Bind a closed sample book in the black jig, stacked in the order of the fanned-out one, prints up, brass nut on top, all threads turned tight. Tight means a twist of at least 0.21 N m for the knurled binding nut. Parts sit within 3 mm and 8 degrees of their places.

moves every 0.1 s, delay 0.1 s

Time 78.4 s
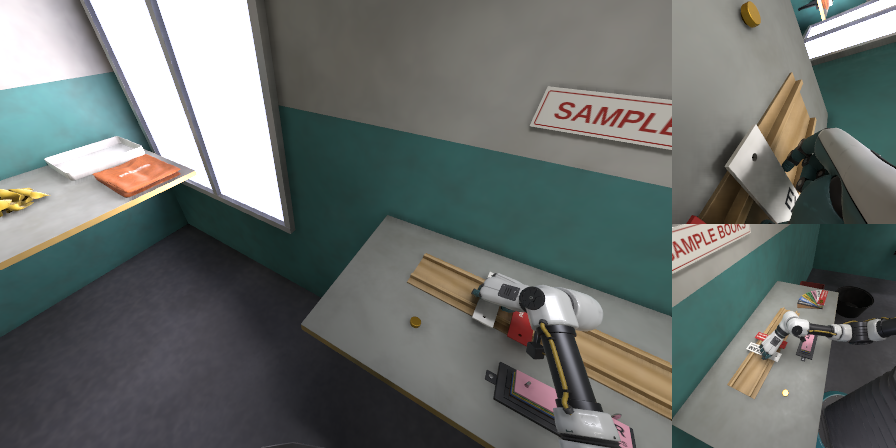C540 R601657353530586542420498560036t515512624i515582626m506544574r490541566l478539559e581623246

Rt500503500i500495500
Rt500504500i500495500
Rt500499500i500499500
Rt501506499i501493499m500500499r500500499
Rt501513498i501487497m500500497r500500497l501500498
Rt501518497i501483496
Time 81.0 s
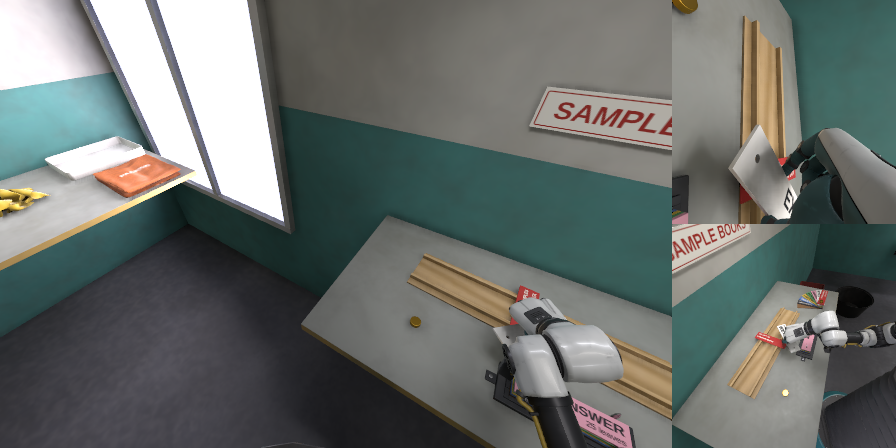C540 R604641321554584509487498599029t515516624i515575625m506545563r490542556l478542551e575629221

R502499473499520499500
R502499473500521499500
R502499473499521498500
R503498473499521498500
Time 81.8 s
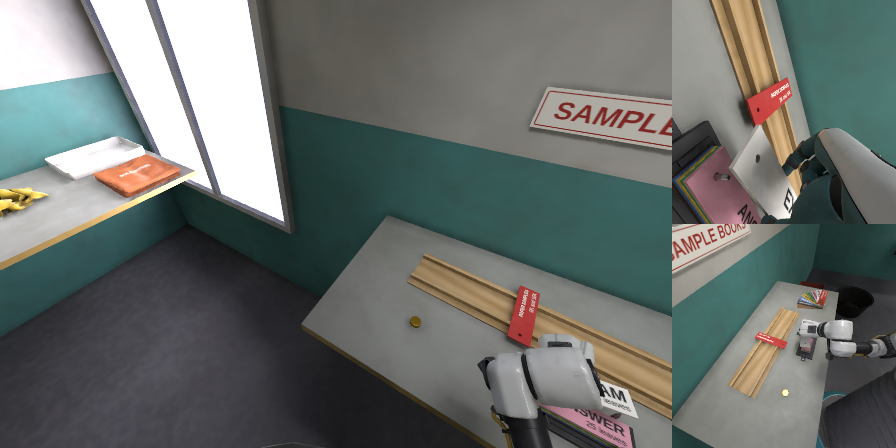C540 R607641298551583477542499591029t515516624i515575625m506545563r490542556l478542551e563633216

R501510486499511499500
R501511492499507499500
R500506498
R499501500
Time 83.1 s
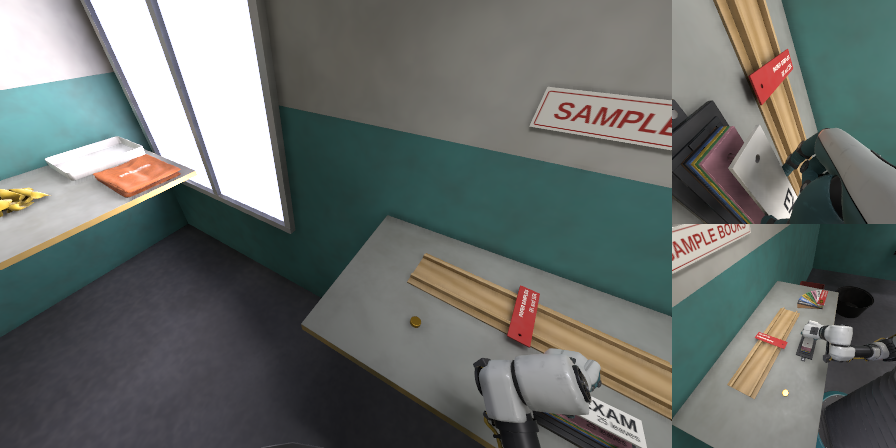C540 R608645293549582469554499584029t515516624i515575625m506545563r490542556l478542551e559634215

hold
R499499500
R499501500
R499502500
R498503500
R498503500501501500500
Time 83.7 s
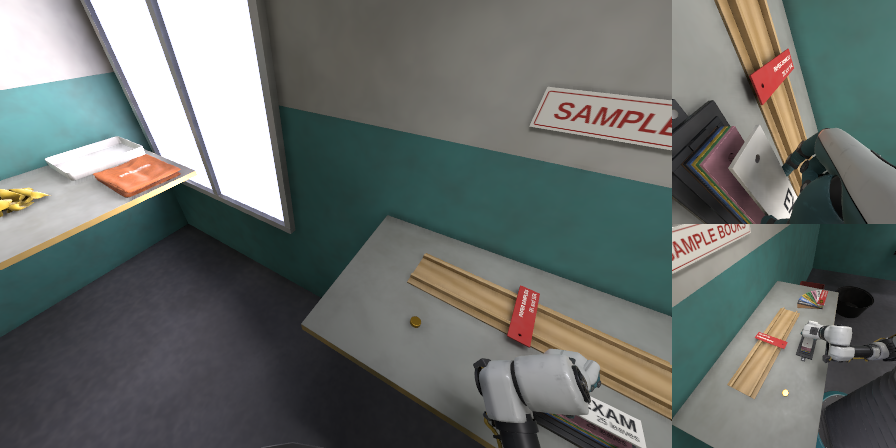C540 R608646293549582469554499584029t515516624i515575625m506545563r490542556l478542551e559634214

R499504500
R499504501500500500500
R499505501
R499504501
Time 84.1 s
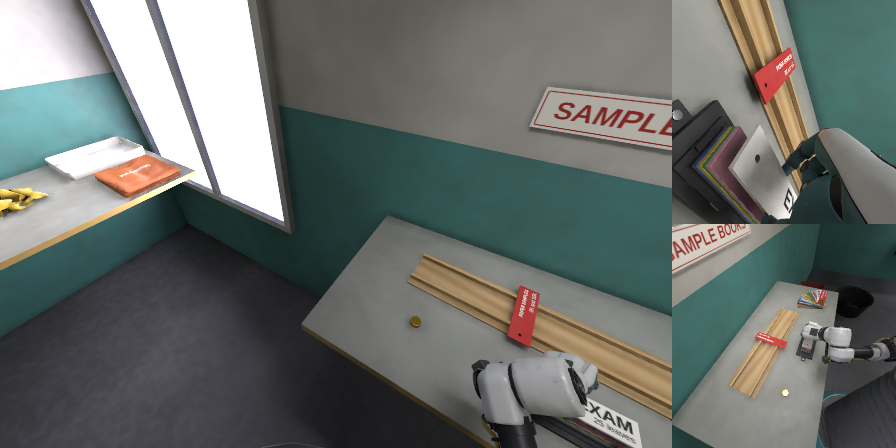C540 R608648293548582470554499584029t515516624i515575625m506545563r490542556l478542551e558634214

R499504500
R499504500
R499505500
R499504501
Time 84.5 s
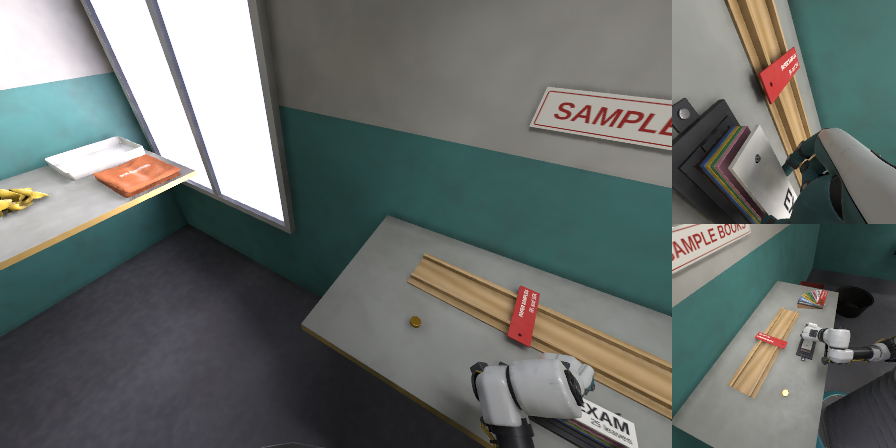C540 R608650293548582470554499584029t515516624i515575625m506545563r490542556l478542551e558634213

R499504501
R499503501
hold
hold
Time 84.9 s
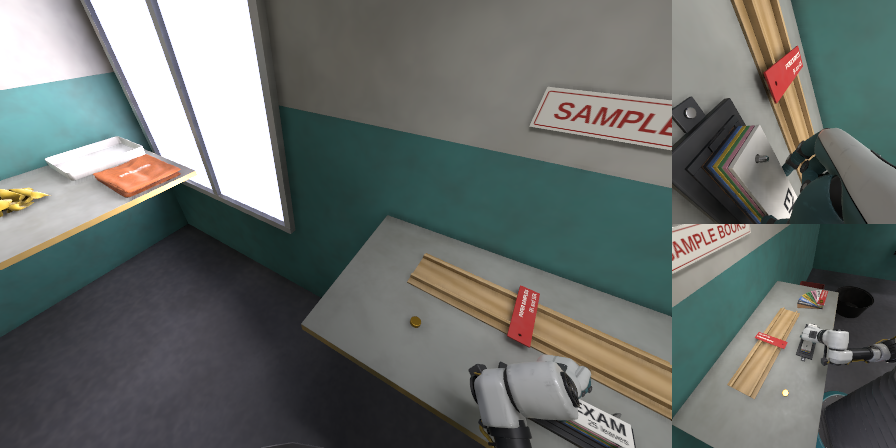C540 R608652293548582470554499584029t515516624i515575625m506545563r490542556l478542551e557634212

hold
Rt500509499i501491499
Rt501500500i500499500
Rt500498500i500502500
Rt500496500i500504500
Rt500490500i500511500m500499503r500499502l500499501
Rt500489500i500512500m500499507r501497503l501498505
Rt500493500i500508500m500498507r500499506l500499503
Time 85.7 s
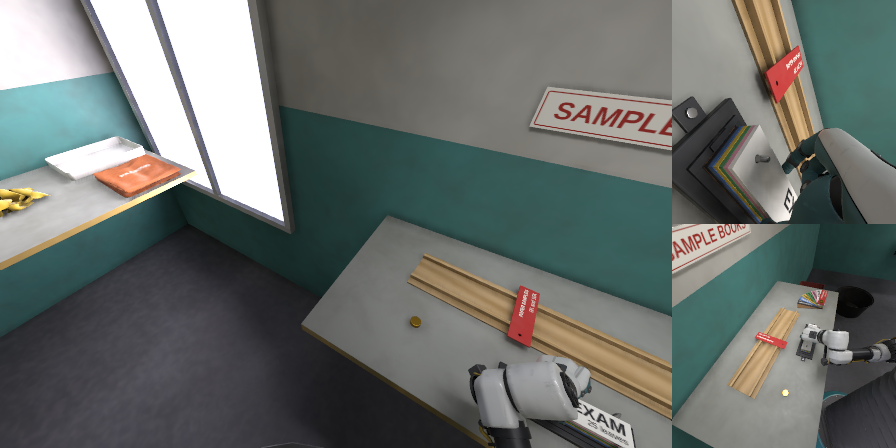C540 R608653293548582470554499584036t515511624i515581625m506545563r490542556l478542551e557634212

Rt500498500m500499507r500499504l501499506
Rm500500505r500500503l500499504
Rr500500502
R499495500m500501502r500500502l500499502
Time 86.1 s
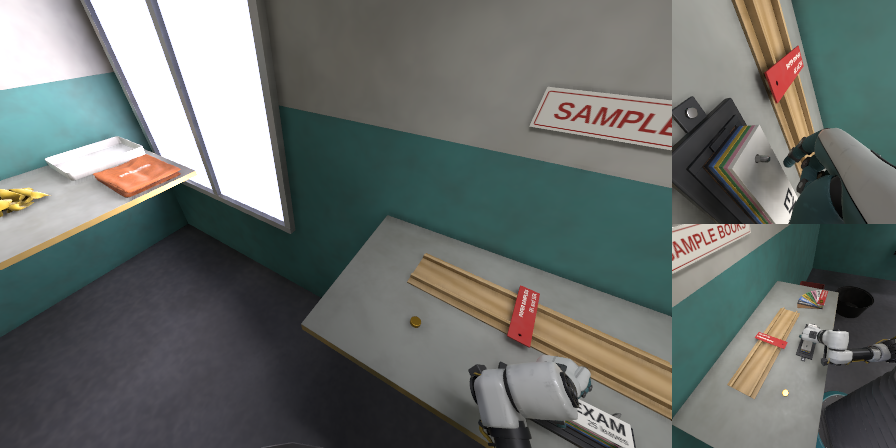C540 R608653293548582470554499584046t515504624i515589625m506543572r490540562l478540557e557634212

R499488501r500500502
R499478503500498500500m500500501r500500502l501500501
R500470507500494500500r500500502
R501473512500489500500
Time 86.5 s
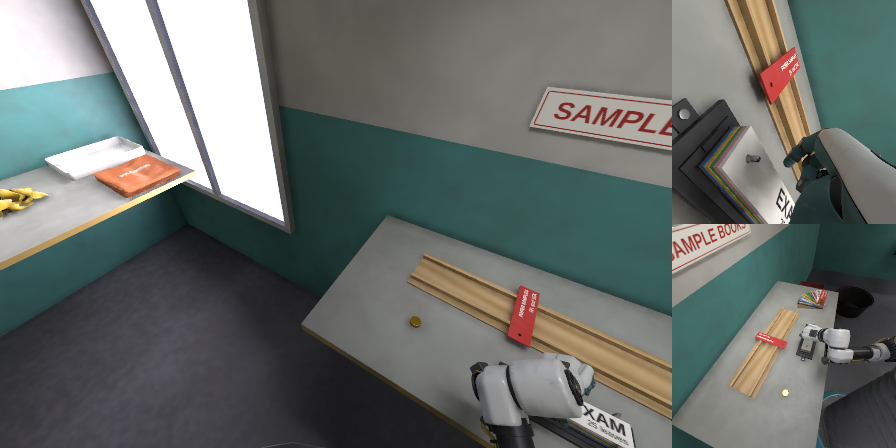C540 R608649293548582470554499584047t515505624i515589625m506544574r490540564l478539559e558634214

R502483517500485500500
R503493520500481501500
R503498521501480501500
R504499522501479501500
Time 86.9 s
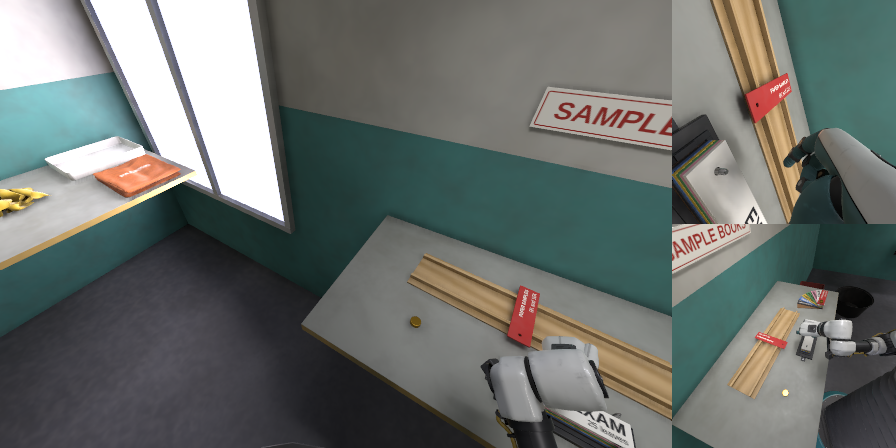C540 R609642299553582480537499593046t515505624i515589625m506544574r490540565l479539559e567632214

R503499522501479501500
R503499522500479501500
R503499521500480501500
R504498522500480501500
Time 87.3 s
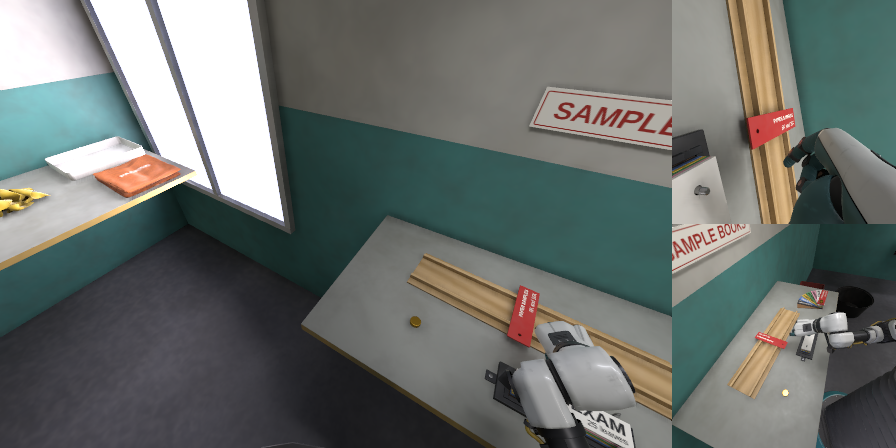C540 R611642308555583496508499600046t515505624i515589625m506544574r490540565l479539559e579626212

R504498522501479501500
R504498522501479501500
R504499522500479501500
R504499523500479501500
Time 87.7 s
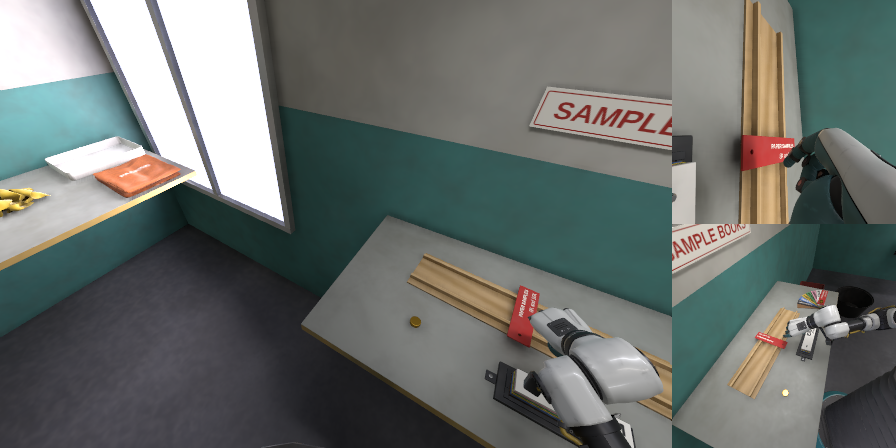C540 R613642317553584512480499598046t515505624i515589625m506544574r490540565l479539559e592617211

R505498523500479501500
R505498522500480501500
R505498522500479501500
R505499522499479502500
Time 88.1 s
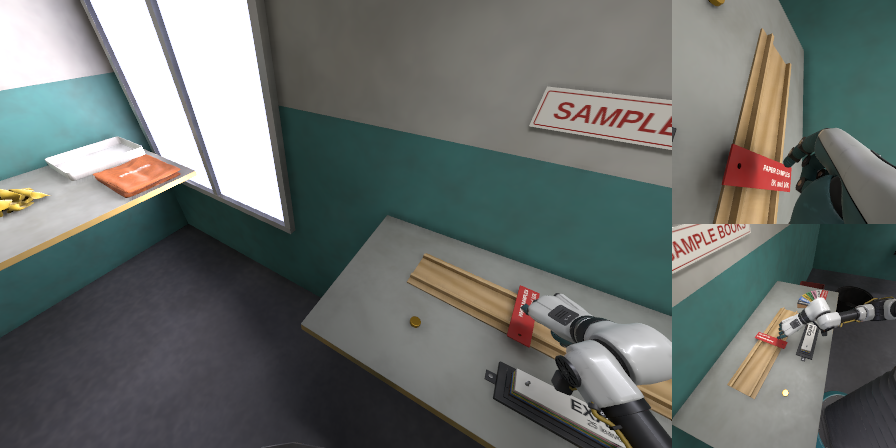C540 R615642327547584526453499588046t515505624i515589625m506544574r490540565l479539559e600610215

R505499522499479501500
R505500521500481501500
R504501520500482501500
R502505516500485501500
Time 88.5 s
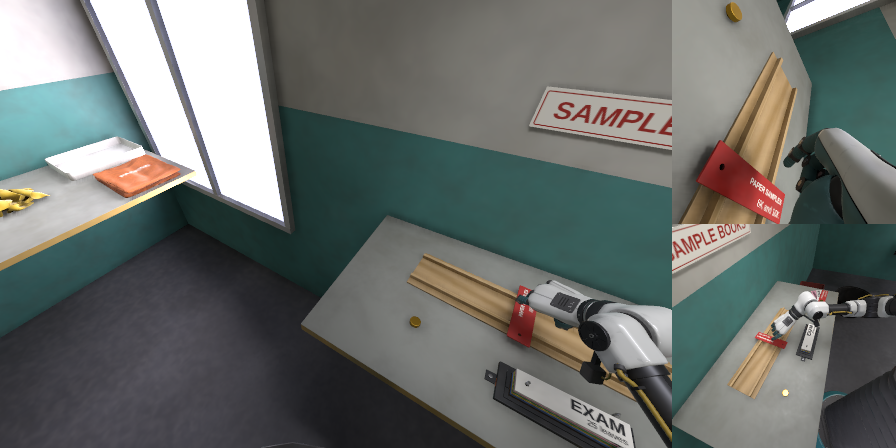C540 R617642336537585537431499572046t515505624i515589625m506544574r490540565l479539559e603608225

R500512511500489500500
R500514505500494500500
R499508502
hold
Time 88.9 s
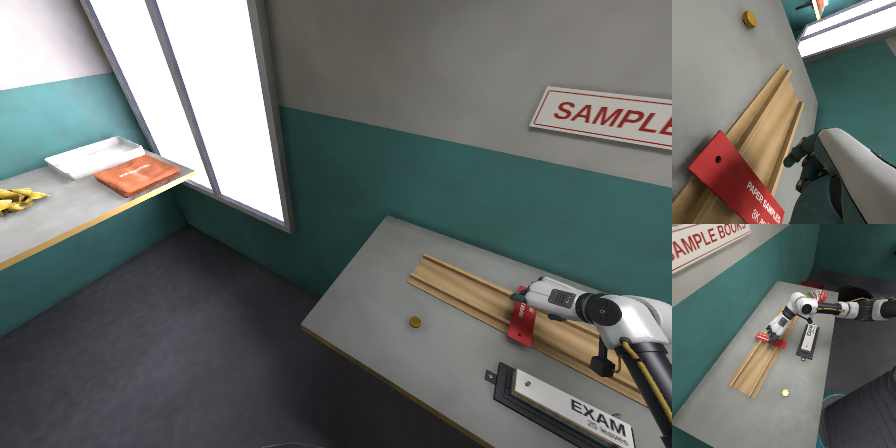C540 R617646341530586542420498560046t515505624i515589625m506544574r490540565l479539559e600610232

hold
hold
hold
R499498499
hold
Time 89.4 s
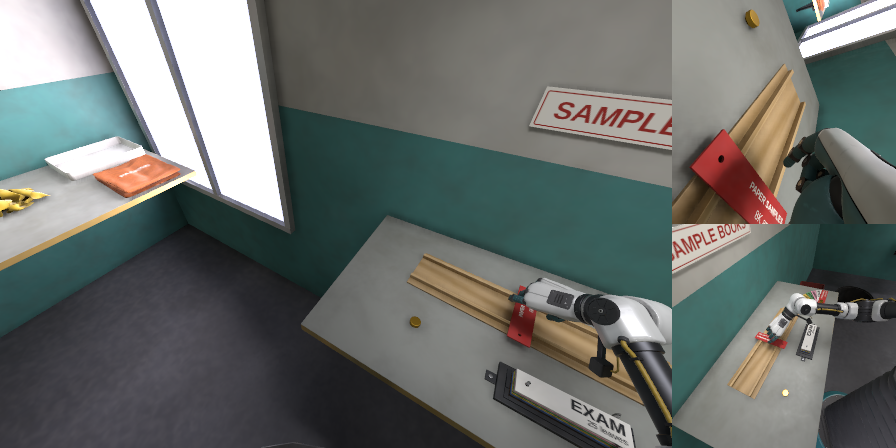C540 R618647341529586542420498560046t515505624i515589625m506544574r490540565l479539559e600610233

R500498499
hold
R499498499
hold
hold
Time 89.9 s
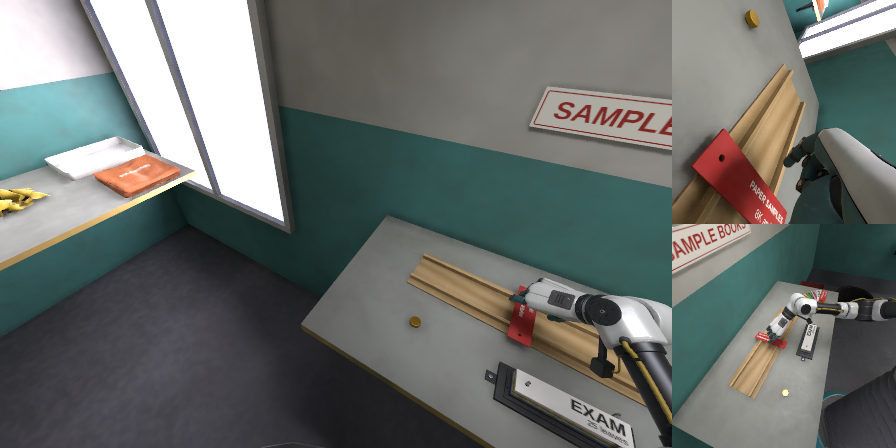C540 R618647341529586542420498560046t515505624i515589625m506544574r490540565l479539559e600610232

R499511499t500505500i500495500
R499523499
R498527499i500495500
R499520500t500504500i500495500
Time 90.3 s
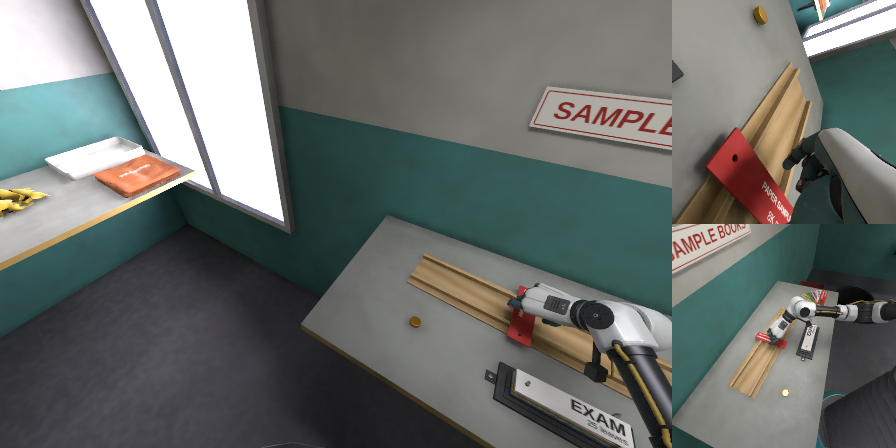C540 R618653341529586542420498560040t515508624i515584625m506544574r490540565l479539559e599612233

R499511500t500504500i500495500
Rt500504500i500495500
Rt500503500i500495500
Rt500504500i500495500
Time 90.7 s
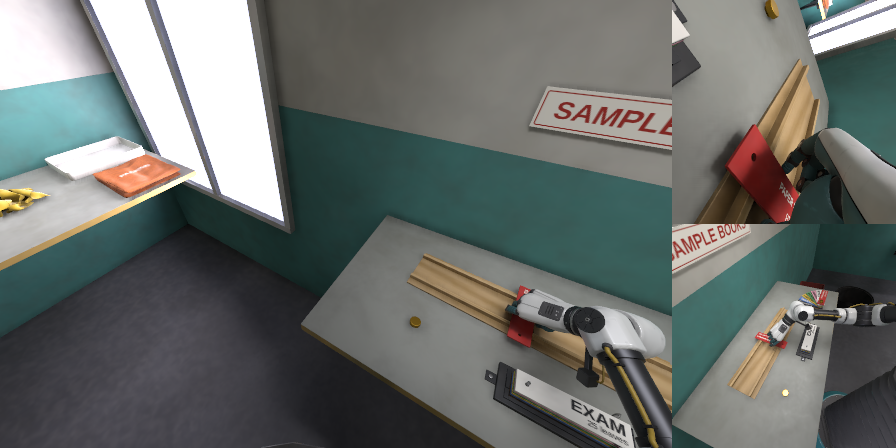C540 R618657341529586542420498560033t515513624i515579625m506544574r490540565l479539559e596614233

Ri500495500
Rt501500500i500499500
Rt500506499i500493499m500500499l500500499
Rt501513498i501487497m500500497r500500497l500500497
Rt501518497i502483496
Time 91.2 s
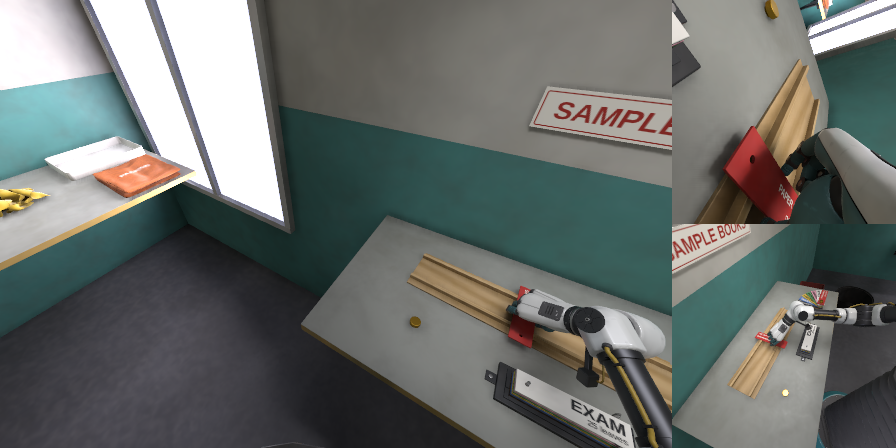C540 R618657341529586542420498560030t515514624i515575625m506544574r490540565l479539559e596614233

Ri502484497m500500497r500500497
Rt501519497i502483497m500500497r500500497l501501498
Rm500500497l501501498
Rm500500497r500500497l501501498
R499493499m500500497r500500497l500500498
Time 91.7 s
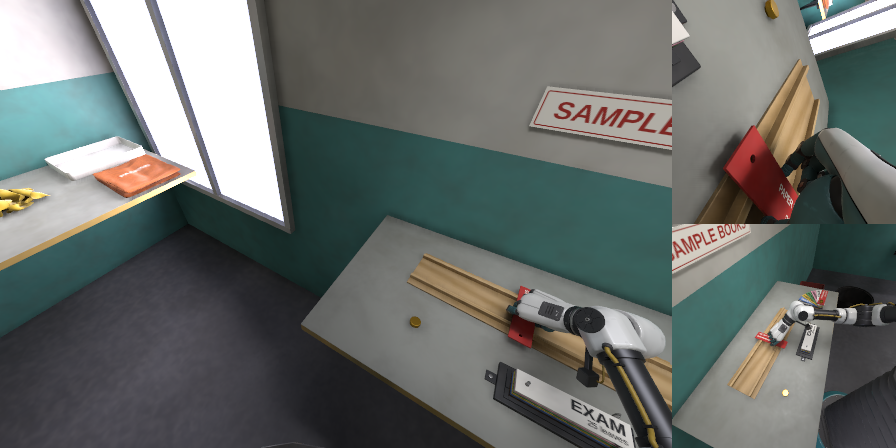C540 R618657341529586542420498560029t515515624i515575625m506544569r490540561l479540555e596614233

R499485499
R498473500500501500500i502482496m500500497r500501498l500500498
R498463501500503500500
R498463501500507499500
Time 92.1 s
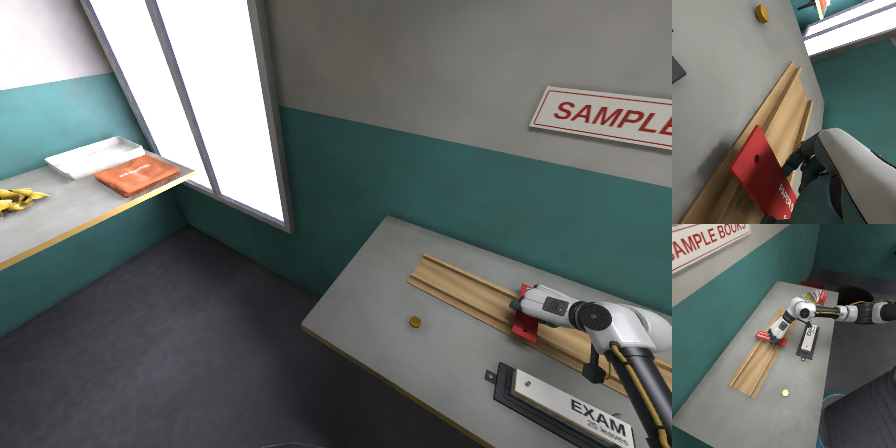C540 R618651341530586542421498561029t515515624i515575625m506544566r490540558l479540553e598613233

R497473502500513499500m500501498r500501499l500501499
R496486503501517499500
R496494504501519499500
R497497503501519499500r499501499l500501499
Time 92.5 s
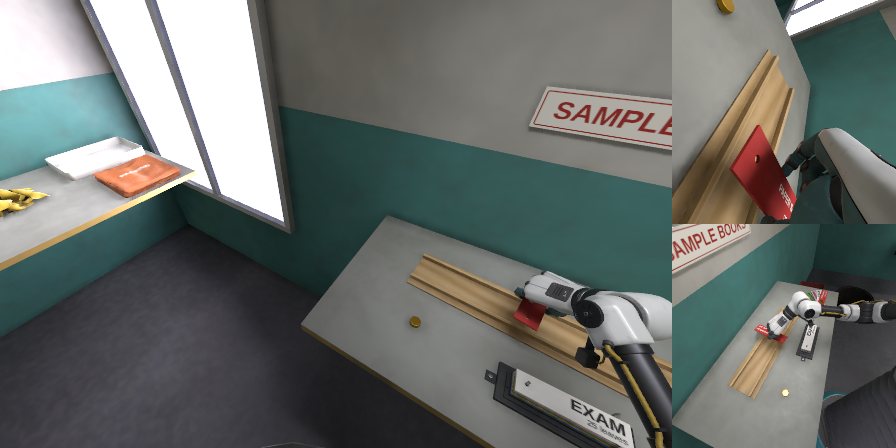C540 R617642341538585536433498574029t515515624i515575625m506545563r490541557l478541552e599612232

R496498504501520499500
R497498504501520498500
R497499504501520498500
R497499503500519498500
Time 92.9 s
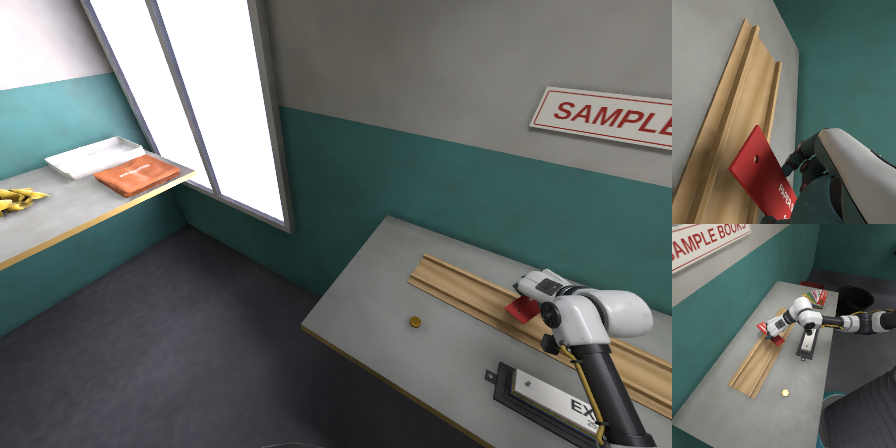C540 R617641343547584525455498589029t515515624i515575625m506545563r490542556l478542551e589620235

R497499503500519499500
R497498504500519499500
R497498504501520498500
R497498504500520498500
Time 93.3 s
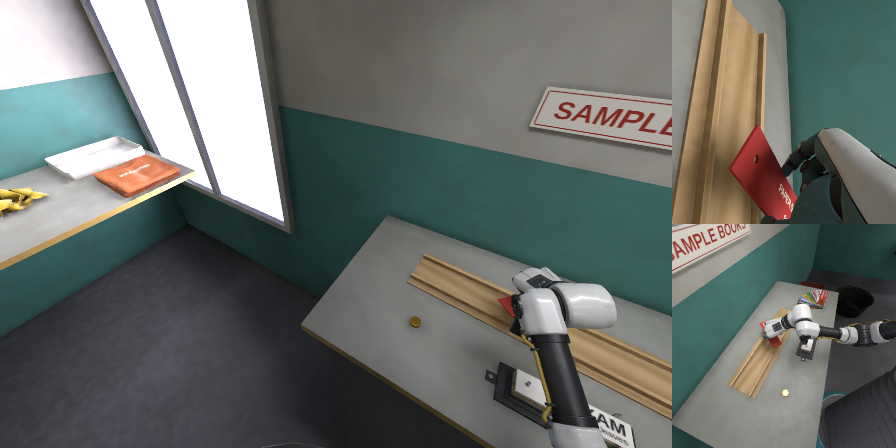C540 R617642343553584512480498598029t515515624i515575625m506545563r490542556l478542551e578626242

R498498503500519498500
R498498503500518498500
R498499503500517498500
R498502502500514499500
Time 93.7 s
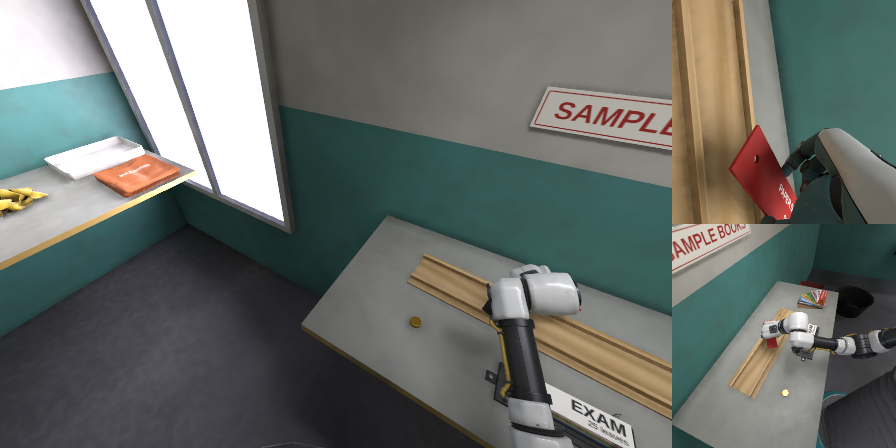C540 R616642344556583498506498600029t515515624i515575625m506545563r490542556l478542551e567628250

R498506502500510499500
R499508500500506499500
R499504500500503499500
hold
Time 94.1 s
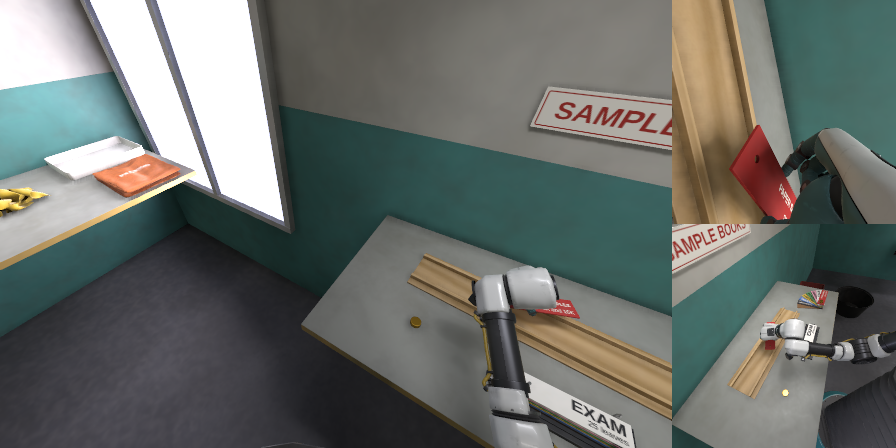C540 R616645345556582491519498598029t515515624i515575625m506545563r490542556l478542551e562628254

hold
B500501499
B498506492
B495517478
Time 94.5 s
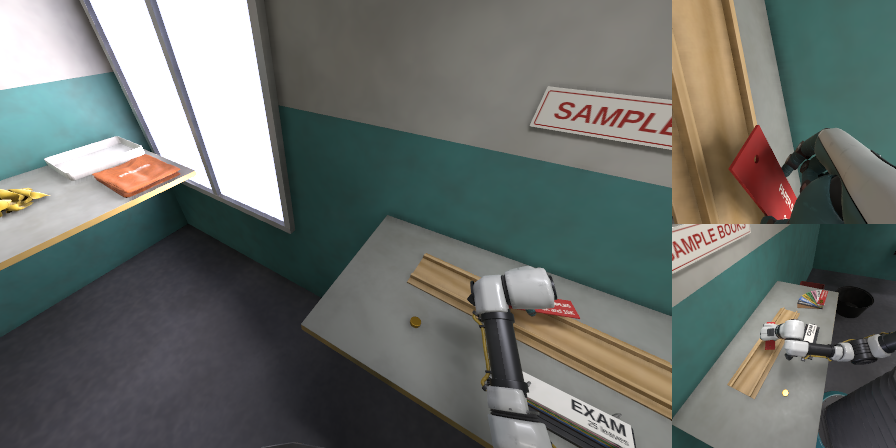C540 R616645345556582490519498598029t515515624i515575625m506545563r490542556l478542551e561628255

B491529462
B488540448
B487547439
B486550434
